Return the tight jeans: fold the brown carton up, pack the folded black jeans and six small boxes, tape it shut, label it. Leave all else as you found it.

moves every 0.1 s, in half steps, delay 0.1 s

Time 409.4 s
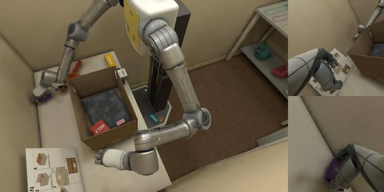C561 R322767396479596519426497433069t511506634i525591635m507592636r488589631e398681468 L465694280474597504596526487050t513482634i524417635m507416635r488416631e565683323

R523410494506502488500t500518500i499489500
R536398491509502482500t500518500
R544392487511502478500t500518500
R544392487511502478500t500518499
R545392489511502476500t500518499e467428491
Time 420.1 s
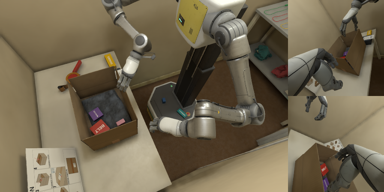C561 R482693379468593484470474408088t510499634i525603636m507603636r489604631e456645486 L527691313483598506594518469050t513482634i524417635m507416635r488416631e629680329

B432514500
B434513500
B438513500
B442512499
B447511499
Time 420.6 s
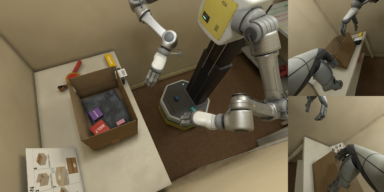C561 R517693386468593484470474408088t510499634i525603636m507603636r489604631e492645493 L562691320483598506594518469050t513482634i524417635m507416635r488416631e664680336

B453509500
B459508500
B466507500
B473506500
B480504500
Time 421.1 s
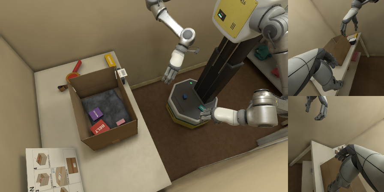C561 R540693390468593484470474408088t510499634i525603636m507603636r489604631e516645498 L584691325483598506593518469050t513482634i524417635m507416635r488416631e688680340

B487503500
hold
hold
hold
hold
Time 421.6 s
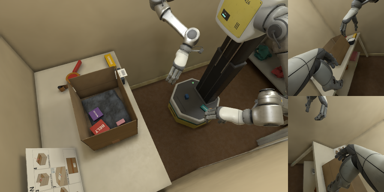C561 R544693391468593484470474408088t510499634i525603636m507603636r489604631e522645499 L588691325483598506594518469050t513482634i524417635m507416635r488416631e694680341

hold
hold
hold
hold
hold
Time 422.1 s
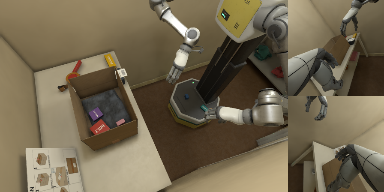C561 R544693391468593484470474408088t510499634i525603636m507603636r489604631e522645499 L589691325483598506593518469050t513482634i524417635m507416635r488416631e694680341

R500500503 L500500503
R503506503e500508497 L503504503e497508500
R503514503e500516497 L503512503e496516498
R503522503e499526498 L503522503e496526498
R500530503e500532500 L501530504e496532498
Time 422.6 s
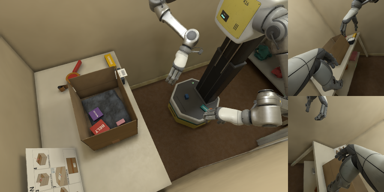C561 R544695391468593484470474408088t510499634i525603636m507603636r489604631e522647498 L589694325483598506593518469050t513482634i524417635m507416635r488416631e694682341

R500538503e502540499 L500538503e497538500
R501544504e502546499 L501544502e498542501
R503548503e502548499 L503548503e498546501
R503546503e502546499 L503546503e497546500
R501542502e502546499 L501542504e497544500
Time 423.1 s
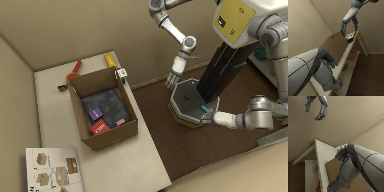C561 R544707391468593484470474408088t510499634i525603636m507603636r489604631e522658499 L589706325483598506593518469050t513482634i524417635m507416635r488416631e694693342

R501538502e502542499 L501538504e496540498
R501538504e500538497 L501536504e496540498
R501540504e500540500 L501538502e496542498
R501538502e499542498 L501538502e496542498
R501538502e500542497 L501540502e496542498
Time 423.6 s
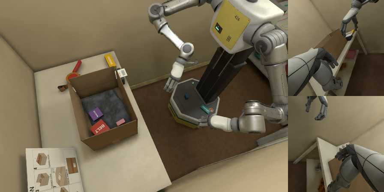C561 R544719391468593484470474408088t510499634i525603636m507603636r489604631e522669499 L589717325483598506593518469050t513482634i524417635m507416635r488416631e694704342

R503538503e499540498 L503538503e497540497
R501540504e500542500 L501540504e496542498
R500540503e500542500 L501538504e496542498
R500542503e502544499 L501540502e497542500
R501540502e500542497 L501540502e497542500
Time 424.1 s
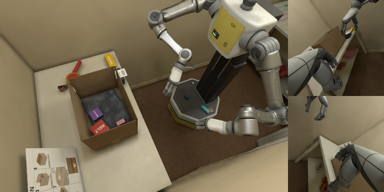C561 R544730391468593484470474408088t510499634i525603636m507603636r489604631e522680499 L589728325483598506593518469050t513482634i524417635m507416635r488416631e694715342

R503538503e500540497 L501538502e496542498
R503538503e500542497 L501538504e496542498
R500538503e500542500 L501538504e497542497
R500542503e502544499 L503542503e497544500
R501540502e502542499 L501540502e497542500
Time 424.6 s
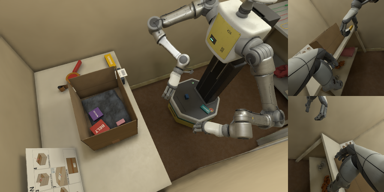C561 R544741391468593484470474408088t510499634i525603636m507603636r489604631e522692499 L589739325483598506593518469050t513482634i524417635m507416635r488416631e694727342

R503536503e500540497 L501536502e496538498
R503536503e499538498 L501534502e497538497
R500540503e499542498 L501538504e496542498
R500542503e502544499 L500542503e497544500
R501540502e502542499 L501540502e497542500
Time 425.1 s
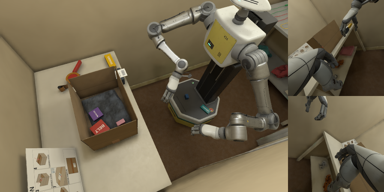C561 R544752391468593484470474408088t510499634i525603636m507603636r489604631e522703499 L589750326483598506593518469050t513482634i524417635m507416635r488416631e694738342

R501538502e500540497 L501536502e497540500
R503538503e500540497 L503538503e497540500
R503536503e500540500 L501536504e497540497
R500534503e499538498 L500534503e496540495
R500528503e497532497 L501528502e495538494
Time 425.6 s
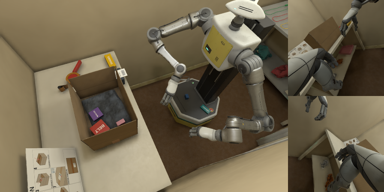C561 R544763391468593484470474408088t510499634i525603636m507603636r489604631e522714499 L589761326483598506593518469050t513482634i524417635m507416635r488416631e694748342

R501520502e499524498 L501520502e496528495
R501512502 L501510502e496516498
Le497504500
hold
hold
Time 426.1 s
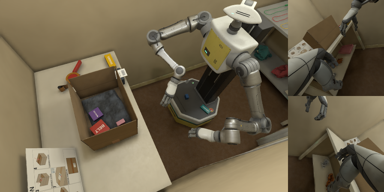C561 R544767391468593484470474408088t510499634i525603636m507603636r489604631e522719498 L589765325483598506593518469050t513482634i524417635m507416635r488416631e694755341

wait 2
Li500499500
Lt499508501i501488499m500495500r500499500
Lt496527499i501468494m500478497r500487499
Lt494543491i500457487m500460490r500470495
Lt494544484i500457480m500454483r500452484
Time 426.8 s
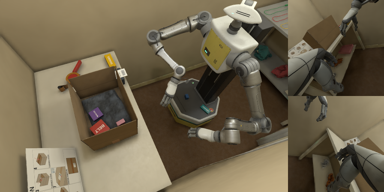C561 R544767391468593484470474408088t510499634i525603636m507603636r489604631e522719498 L589765325483598506593518469084t510499634i525395632m507403634r488408631e694754341

Lt497531482i499474484m500464481r500458481
Li500485489
Li500494495m500491492r500489492
Lt500503497r500494495
Ri500501500
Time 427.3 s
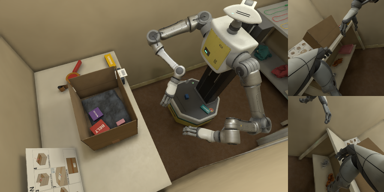C561 R544767391468593484470474408088t510499634i525603636m507603636r489604631e522719498 L589765325483598506593518469104t506538615i525358612m507358613r488359611e694754341

Rt499494499i500508497m500503498r500501500
Rt497481495i500522490m500515494r500509497
Rt496469488i500527486m500527487r500520492
Rt497470483i500530479m500533480r500529485
Rt498481486i500519486m499522485r500527484
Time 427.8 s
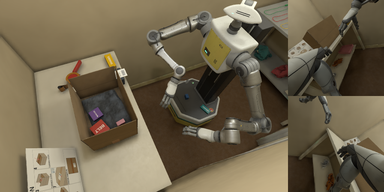C561 R544767391468593484470474408103t507474627i525627624m507624627r489618626e522719498 L589765325483598506593518469104t506539615i525358612m507357612r488356608e694754341

Ri500511491m499513490
Rt500497497m500505496r500509492
Rr500505495
Rt500499499e503510500
R503498503e513550507
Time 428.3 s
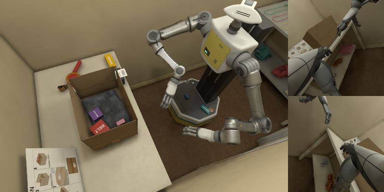C561 R544767391468593484470474408103t506461615i525642612m507642613r489642609e522719498 L589765325483598506593518469104t506539615i525358612m507357612r488356608e694754341

Re527590511
Re539608513
Re549610506
Re558608502
Re566604495
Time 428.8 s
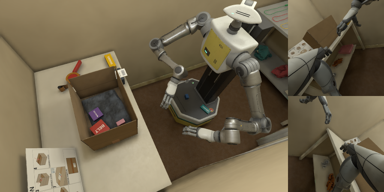C561 R544767391468594484470475408103t506461615i525642612m507642613r489643609e530740501 L589765325483598506593518469104t506539615i525358612m507357612r488356608e694754341

Re574598489
Re581590483
Re573572482
hold
hold
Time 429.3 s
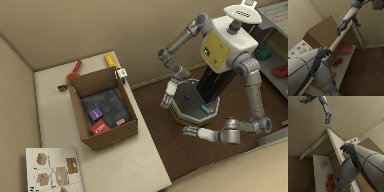C561 R544767391469594484470474408103t506461615i525642612m507642613r489643609e548765499 L589765325483598506593518469104t506539615i525358612m507357612r488356608e694754341

L500498503
hold
hold
R505522516500496497500 L514516520499502498500
R512560540501490492500 L534548545497506497500
R517584559501486486500 L548568562497508497500
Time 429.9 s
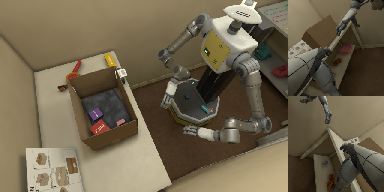C561 R545771393470594484472475407103t506461615i525642612m507642613r489643609e550766500 L590768328484599506593517468104t506539615i525358612m507357612r488356608e695755342

R519590562502486483500 L550570568497510497500
R518592560502486483500 L549572566498510494500
R517592559502484483500 L549574563498510494500
R517592559502484483500 L547574565499510496500e542522561
R518592560503486485500 L547572565499510496500e542522564
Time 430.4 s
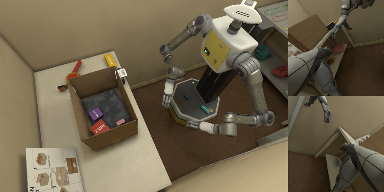C561 R550795408486597483482480404103t506461615i525642612m507642613r489643609e556775523 L604788345488599504591513460104t506539615i525358612m507357612r488356608e709762357

R518592560503486485500 L549572563498510494500
R518592560502486483500 L550572565496510495500
R520592559502486483500 L547572565496510495500
R521590558501486486500 L547572565498508494500
R527588558503486487500 L547572565499508496500e532506564
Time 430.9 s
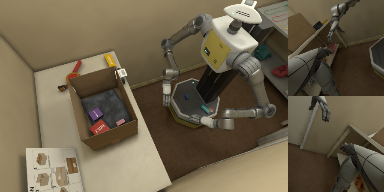C561 R556820424502599484492484402103t506461615i525642612m507642613r489643609e560775543 L617808362493600503587508451104t506539615i525358612m507357612r488356608e721765374

R535584559504488489500 L550572565499510496500e530506566
R544578554504490492500 L550572565496510495500
R548568549503492495500 L550572565496510495500
R551560546503494497500 L549570563499508496500
R557556544503496497500 L550570565499508496500
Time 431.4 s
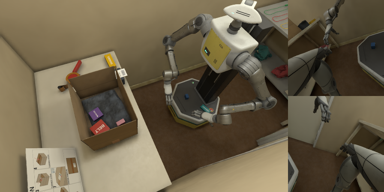C561 R567841438510599487501487401103t506461615i525642612m507642613r489643609e565775553 L630828379497600501583503444104t506539615i525358612m507357612r488356608e729766391

R561552540503496500500 L550568565497508497500e521494558
R564550541503496503500 L548564562497508497500e517494556
R567546541504498505500 L547558557499508498500e516492549
R568544540504498505500 L545554556499508498500e516490541
R570546539504498505500 L545554556500506500500e514490540
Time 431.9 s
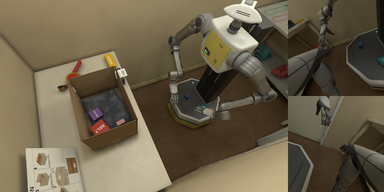C561 R584855449509599491504490401103t506461615i525642612m507642613r489643609e579780560 L643846395500600500578500438104t506539615i525358612m507357612r488356608e735764405

R567546538504498505500 L547552555500506500500e512488537
R567546538504498505500 L547552555500506500500e511490535
R568546540505498503500 L545552556500506500500
R570546539503498503500 L544552554500506500500
R567546538503498503500 L546550553500506500500
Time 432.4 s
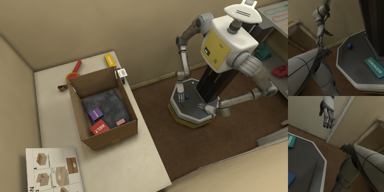C561 R602868460506600494506494400103t506461615i525642612m507642613r489643609e598784566 L655861410499600500575500434104t506539615i525358612m507357612r488356608e738761415

R568546540504498505500 L547550555500506500500
R567544538504498505500 L545550556500506500500
R567544538504498505500 L545552556500506500500e497500525
R569546537504498505500 L546552553500506500500
R570546539504498505500 L545552556500506500500
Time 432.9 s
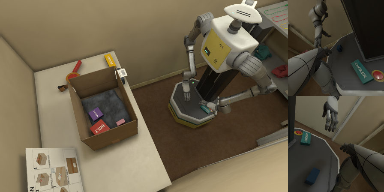C561 R620880470502600497508497400103t506461615i525642612m507642613r489643609e618784569 L667875425499600500571501429104t506539615i525358612m507357612r488356608e739760420

R568546540504498505500 L546550553499506498500
R550534529 L544550554500506497500
R521516514 L544550554502506499500e488514507
R504502502 L534538539e489510506
R499498498502500499500 L515516519500502500500
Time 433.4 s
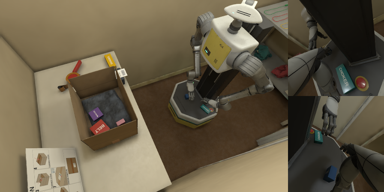C561 R632889477499600499510499400103t506461615i525642612m507642613r489643609e635783568 L680889439500600500567500426104t506539615i525358612m507357612r488356608e736763423

hold
hold
R498500501
hold
hold
R496502498 L500500497
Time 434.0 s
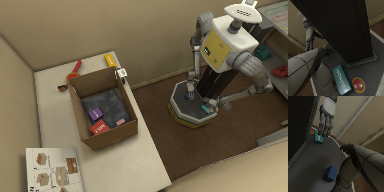C561 R632888477500600500510500400103t506461615i525642612m507642613r489643609e634783568 L681890440500600500567500425104t506539615i525358612m507357612r488356608e736763424

hold
L499500498
hold
hold
R491516489500494500500t500501500i500497502m500498502r500498502 L490520503t500499500i500502502m500502502r500502502
R483532483500490500500t500504503i500494506m500494506r500494506 L479540506t500496503i500506506m500506506r500506506
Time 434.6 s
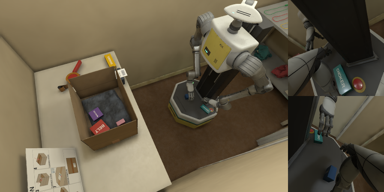C561 R632889477500600500510500400103t506461615i525642612m507642613r489643609e634783567 L681890440500600500567500425104t506539615i525358612m507357612r488356608e736763423

R486538486t501507505i500491508m500491508r500491508 L481546505t501493505i500509508m500509509r500509509
R492536494t501508508i500489509m500489509r500489509 L488540504i500510510m500510510r500511510
R499534498500498500500t501512509i500489509m500489509r500489509 L494534502t500496503i500505504m500505504r500505505
R500534500t501511507i500489509m500489509r500489509 L497530500t500497504i500504503m500504503r500504503
R500534500t501511505i500489508m500489508r500489508 L500530500t500497504i500502501
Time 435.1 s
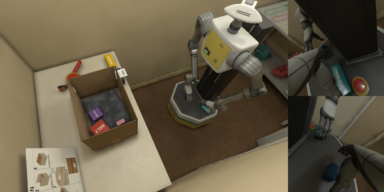C561 R629898475500600500515500401103t507471623i525630623m507630624r489631620e628787560 L677901441500600500567500425104t506532620i525368622m507368623r488368619e727771421

R500532500i500489507m500489507r500489507 L500528500t500497504i500500501m499500500e479518494
R500520500i500489506m500489506r500489506 L499516498t499495502i500503501m500502500
Rt500502500i500489505m500489504r500489504 Lt500501500i500501501m500501501
Rt500503501i500489503m500489502r500489502 Lt500499500i500502501m500500501
Rt501507504i500490501m500489500r500489501 L500500500t499495503i500503502m500501501
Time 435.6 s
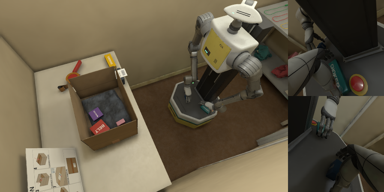C561 R629905475500600500515500401103t508482629i525613634m507613635r489613631e629789555 L677906441500600500567500425104t507528625i525371624m506370623r488369620e723775419

Rt501509505i500495500m500495500r500495500 Lt500501500i500499500m500499500
Rt501510503i500497499m500495500r500495500 Lt500501499i500498499m501500500
Rt502511502i500497500 Lm500499500
R500500497t502510500 Lt500501499
Rt501504500
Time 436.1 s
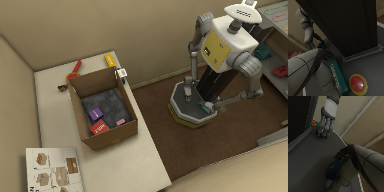C561 R629904475500600500515500401090t509495634i525602635m507601635r489602631e629789555 L677906441500600500567500425104t507526626i525370624m507370624r488369620e723775419

Rt500503500
hold
hold
Rt500502500i500497500m500497500r500497500 L500502500t501496501i500504503m500505503r500504503
Rt501504500i500496500m500495500r500495500 Lt501494502i500505504m500506504r500505504
Ri500496500m500495500 Lt501494502i500505504m500506504r500505504
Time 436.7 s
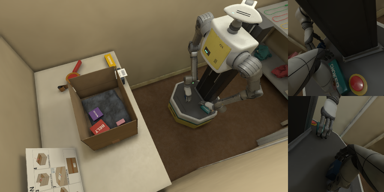C561 R629905474500600500515500401081t511502634i525599636m506599635r489599631e629789555 L677906441500600500567500425104t507525626i525372625m506372626r488371621e723775419

R500498500t501503500i500496500m500495500r500495500 L498500501t501495502i500506504m500505504r500505504
Rt501504500i500496500m500495500r500495500 Lt501496502i500506504m500505504r500505504
Ri500496500m500495500r500495500 Li500506503m500505503r500506504
Rt501504500i500496500m500495500r500495500 Li500506503m500506503r500507503
Rt501504500i500496500m500495500r500495500 Li500505503m500506503r500507503
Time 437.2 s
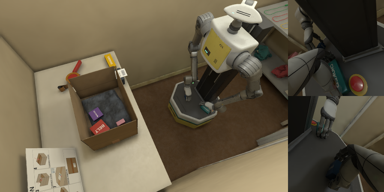C561 R629904474500600500515500401068t512508634i525593636m506591635r489592631e629789555 L677907441500600500567500425104t508518629i525381631m506380632r489380628e723775419

Rt501504500i500495500m500495500r499495500 Lm500505503r500506503
Rt501504500i500495500m500495500r499495500 Lt500498501i500504503m500505502
Rt501504500i500495500m500495500r500495500 Lt501495503i500505502m500505501r500504501
Rt501504500i500495500m500495500r500495500 Li500506502m500505501r500505500
Rt501505500i500495500m500495500r500495500 Lt500499500i500502500m500505500r500505500
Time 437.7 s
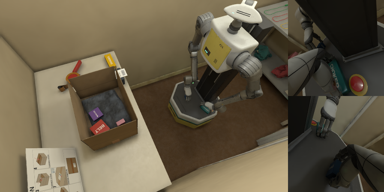C561 R629904474500600500515500401054t512513634i525585636m506583635r489584631e629789555 L677906441500600500567500425104t508517630i525387635m506389635r489388631e723775419

Rt501505500i500495500m500495500r500495500 Lm500505500r500506500
Rt501504500i500494500m500495500r500495500 Lm500505500r500506500
Rt500499500i500494500m500499500r500495500 Lm500505500r500506500
R498496501t500499500i500494500r500495500 L502498499m500501500r500501500
R498484501t500505499i500498499m500498499r500496500 L502492499t500491503i500503501m500501500r500501501
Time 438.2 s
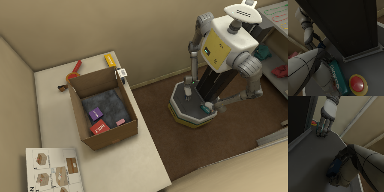C561 R629904474500600500515500401046t513516634i525578636m506579636r489576631e629789555 L677906441500600500567500425104t508519629i525389635m506395635r489395631e723775419

R500470500t501514499i500497499m500496499 L499486498t500484504i500506502m500502500r500501501
R501464502t502521497i499494498m500495499 L500478500t500480504i500508502m500505500r500504501
R501464502t501519497i499491498 L500470500t499484503m500508500r500504501
R500464500t501518497i499489498m500492498r500498500 L500462500t499487502i500510503m500510501r500506501
R499466498t501517497 L500460500t498488502r500506501
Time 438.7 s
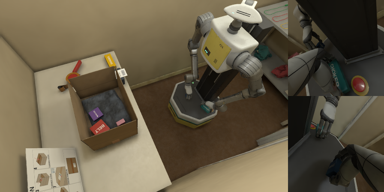C561 R629896475500600500515500401042t513520634i525578635m506579636r489573631e628787561 L677901441500600500567500425104t509512631i525389635m506392635r489392631e727772420

R500478500t501517497 L500474500t498488502
Rt501518497 Lt498488502
Rt501518497 Lt498488502m500510500
Rt501518497 Lt498488502
R495494497t501518497 L496492498t498488501
R471464487t501518497 L481458492t498488501
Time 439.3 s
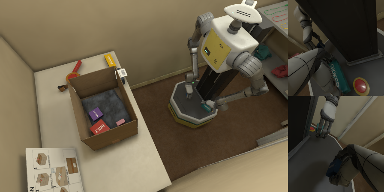C561 R629892475500600500515500401042t513519634i525577635m507578636r489571631e628786564 L677896441500600500567500425104t508513631i525389635m507393635r489392631e730769422

R447434476t501518497 L462424482t498488501e527468530
R428426466500502497500t501518497 L449412466t497489501e525470524
R421434456501504494500t501518497 L444418453500498500500t497489501e518482506
R416444447501506492500t501518497 L442428441t497489501e510494487
R413450444501506492500t501518497 L440436433500498500500t497489501e503502475
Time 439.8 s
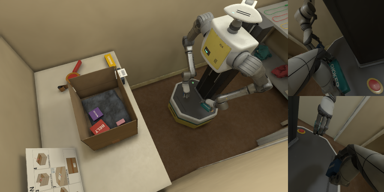C561 R615878467501600500513500401042t513519634i525577635m507578636r489571631e612785567 L667879434500600500567500426104t509512631i525389635m507392635r489392631e736763426

R412452443501506492500t501518497 L439438428t497489501e496508467
R413454444501506492500t501518497 L438440430500498500500t497489501
R413454444501506492500t501518497 L439440428t496489501
R415454443499506493500t501518497 L440440430500498500500t496489501
R415454443499508493500t501518497 L440440430t496490501e481516451
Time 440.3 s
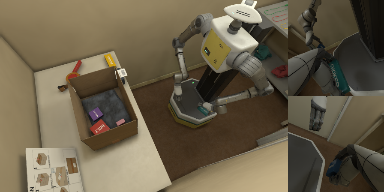C561 R593865453509600500508500400042t513519634i525577635m507578636r489571631e587784558 L652862416500600500568500427104t509512631i525389635m507392635r489392631e735765417

R413454444501508492500t501518497 L439440428501498502500t496490501e477518449
R413452444501506492500t501518497 L440438430500498500500t496490501
R416448447499506493500t501518497 L440440430500498500500t496490501i499510502
R418440453501508494500t501518497 L440438433500498500500t496490501
R419434460501510494500t501518497 L440436433t496490501e463518435
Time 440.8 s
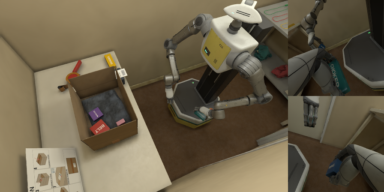C561 R570853437516599500501500400042t513519634i525577635m507578636r489571631e566778546 L635846397500600500569500428104t509512631i525390635m507393635r489392631e729769401

R422426468500510497500t501518497 L440434438501498502500t495490501r501506501
R427420477500510497500t501518497 L436434444t495490501
R433412485502510499500t501518497 L434430448t495490501i500508502
R437410492503510500500t501518497 L432428452t495490501e443512436
R442404498501510502500t501518497 L432426457501498502500t495490501e438512440
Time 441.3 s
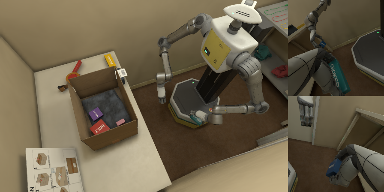C561 R550833429519598499492501400042t513519634i525577635m507578636r489571631e551768541 L618829381500600501570501428104t508513631i525391636m507393635r489392631e717773383

R444404501501510502500t501518497e453448505 L431426463t495490501e435510439
R447402502501510502500t501518497 L429424467503500503500t495490501r500506501e430506439
R446402503503510503500t501518497 L428422468t495490501
R447402504504510502500t501518497m500492498 L429422470503500503500t495490501
R447402504503510500500t501518497 L429422470t495490501
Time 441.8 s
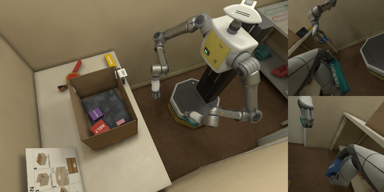C561 R534808429517598499483502402042t513519634i525577635m507578636r489571631e539755542 L599809370498600502570503429104t508513631i525391636m507393635r489392631e699775366

R446402503501510502500t501518497 L428424471503500503500t495490501e415492446
R446400503503510503500t501518497 L428422471t495490501i500508502e412488448
R447400504503510503500t501518497 L428422471503500503500t495490501e413482450
R447402504501510502500t501518497 L429422470t495490501e414474451
R447402504503510500500t501518497 L429420470503500503500t495490501e412470455
